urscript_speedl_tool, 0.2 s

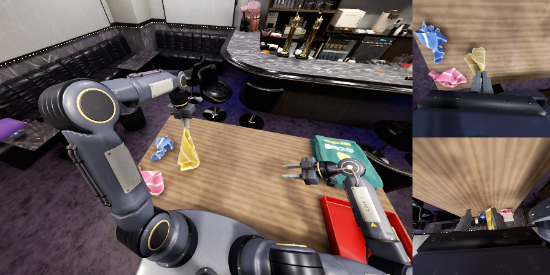R 385 614 303, -65 71 29, -41 0 -91, 44. L -96 471 469, 9 99 -7, 91 -11 -40, 3. Base. Camera 823, 0 76 65, 100 0 0

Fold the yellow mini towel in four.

speedl(in_tool([0.000, 0.000, 0.000, 0.00, 0.00, 0.00]), a=5) # right
rq_move(152) # right
speedl(in_tool([-0.024, 0.108, -0.103, 0.11, 0.04, -0.14]), a=5) # left
rq_move(244) # left
set_base([0.000, 0.000, 0.00])
